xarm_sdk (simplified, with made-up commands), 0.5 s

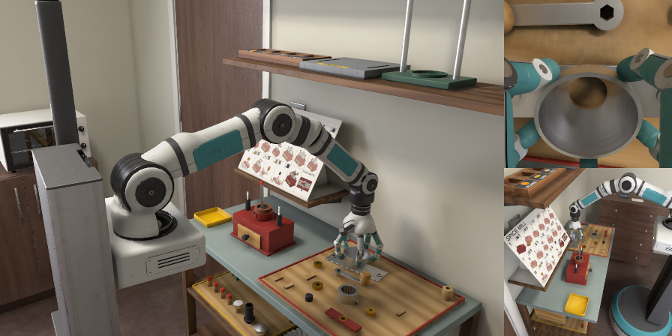R 739 11 57, 0 0 -100, 59 81 0, 85, tips 0 -50 146, 48 -15 147, 30 41 146, -30 42 147, -48 -16 146. Camera -193 -948 818, 46 82 -34, 87 -49 0
arm.set_servo_cartesian([738.5, 11.0, 56.5, -180.0, 0.1, 143.8])
arm.set_gripper_position(459)
arm.move_thumb(0.0, -50.2, 146.3)
arm.move_index(48.2, -15.5, 146.8)
arm.move_middle(30.0, 41.1, 146.3)
arm.move_ring(-29.5, 41.6, 146.5)
arm.move_little(-47.9, -15.5, 146.2)

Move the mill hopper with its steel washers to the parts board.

arm.set_servo_cartesian([737.7, 14.3, 115.3, -180.7, 0.3, 140.8])
arm.set_gripper_position(586)
arm.move_thumb(0.0, -63.1, 146.3)
arm.move_index(60.5, -19.5, 146.7)
arm.move_middle(37.7, 51.5, 146.3)
arm.move_ring(-37.1, 51.1, 146.6)
arm.move_little(-60.4, -19.6, 146.3)
